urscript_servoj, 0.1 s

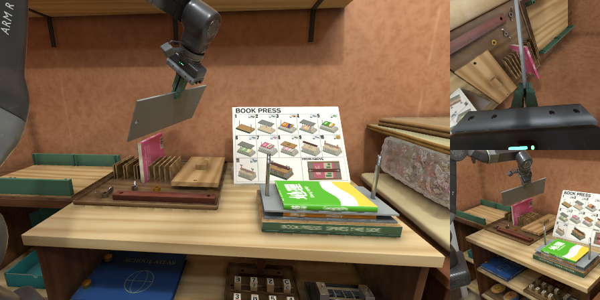R joints -12 29 63 35 74 4, 614 186 1117, 14 60 -79, -7 80 59, 4. Torso joints 412. Base. Camera 73 -326 1118, 83 51 -24, 52 -85 0
servoj([-0.2025, 0.5052, 1.0950, 0.6174, 1.2855, 0.0741])
rq_move(245)
set_torso([0.412])
set_base([0.000, 0.000, 0.0000])

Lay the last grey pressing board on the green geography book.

servoj([-0.0551, 0.4753, 1.1816, 0.7524, 1.2419, -0.0291])
rq_move(255)
set_base([0.000, 0.000, -0.0002])
